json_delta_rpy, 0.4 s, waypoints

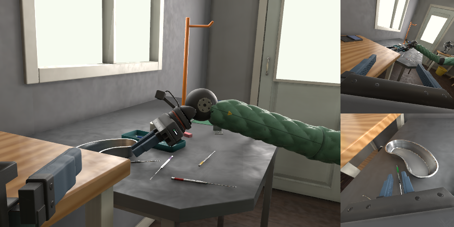R 940 -317 38, 67 47 -57, 57 -82 0, 24. L 797 208 206, 35 -93 -8, -93 -35 5, 110. Camera 582 380 305, 35 -91 -21, -93 -37 4

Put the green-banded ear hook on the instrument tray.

{"right": {"position": {"x": 11.3, "y": 6.5, "z": -22.9}}, "left": {"position": {"x": 0.0, "y": 0.4, "z": 0.1}, "rotation": {"roll": -0.1, "pitch": -0.1, "yaw": 0.0}}}
